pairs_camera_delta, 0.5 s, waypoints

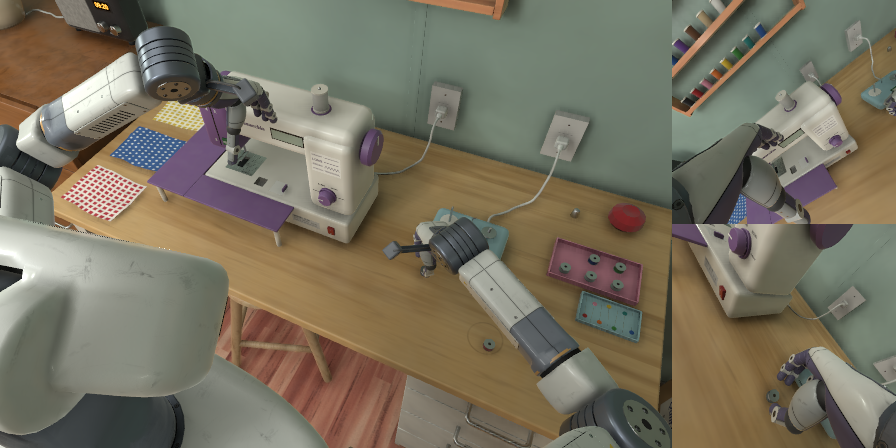R 182 77 952, 5 63 78, -5 -77 63, 34, tips 15 23 124, 24 71 125, 6 72 125, -10 40 66, -21 39 59. L -144 -150 799, 5 63 78, -45 71 -54, 96, tips 15 12 123, 21 -106 124, 4 -106 125, -13 -107 122, -28 -104 102. Camera 1604, -5 -63 -78

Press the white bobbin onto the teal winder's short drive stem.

R: position x=+2 y=+3 z=+10 rotation rx=+0.2 ry=-0.1 rz=+0.1 grip=+3 thumb thumb_x=+0 thumb_y=-2 thumb_z=+1 index index_x=+0 index_y=+2 index_z=+0 middle middle_x=+1 middle_y=+1 middle_z=+0 ring ring_x=+0 ring_y=+0 ring_z=+0 little little_x=+1 little_y=+0 little_z=+0 | L: position x=+0 y=+0 z=+0
